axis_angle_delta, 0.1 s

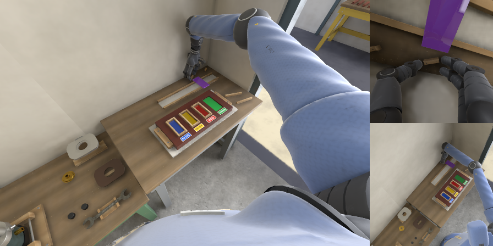R 1065 -285 25, 7 8 -99, -61 79 2, 43, tips 0 -34 177, 15 32 178, -15 32 178. Base. Head -13 53. Camera 132 -22 742, 58 -13 -80, -23 -97 0

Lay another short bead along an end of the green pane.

position: 0.0 0.0 -0.3; rotation: -0.21 -0.97 0.07 0.2; gripper: 4.3; thumb: 0.0 0.0 0.0; index: 0.0 0.0 0.0; middle: 0.0 0.0 0.0
base: 0.0 0.0 0.0
head: 0.0 -0.1
